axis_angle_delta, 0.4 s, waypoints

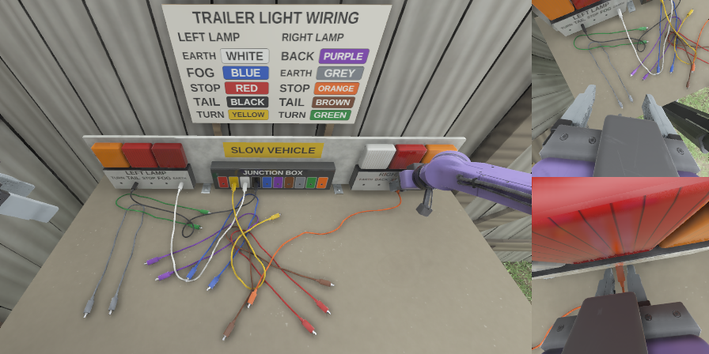R 624 -418 63, 51 0 -86, 0 -100 0, 23. L 376 407 301, 32 -21 -92, -55 -84 0, 80. Base. Head 0 46. Camera 130 1 622, 69 1 -72, 1 -100 0

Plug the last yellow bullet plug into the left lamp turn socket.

right position: -3.8 0.1 5.0; rotation: -0.02 0.28 0.96 2.7; gripper: 2.5
left position: 2.4 -6.3 -3.5; rotation: -0.11 -0.25 -0.96 4.4; gripper: 6.6
